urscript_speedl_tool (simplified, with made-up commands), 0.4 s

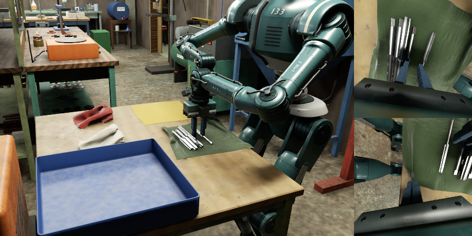R 136 471 1238, 8 99 -15, -73 -5 -69, 2. L 87 488 1081, -1 100 0, 92 1 39, 24. Base. Camera 518, 1 37 93, 100 -2 0

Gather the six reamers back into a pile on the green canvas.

right: speedl(in_tool([0.000, 0.000, 0.000, 0.00, 0.00, 0.00]), a=5)
right: rq_move(255)
left: speedl(in_tool([0.000, 0.000, 0.006, 0.00, 0.00, 0.00]), a=5)
left: rq_move(199)
set_base([0.000, 0.000, 0.000])
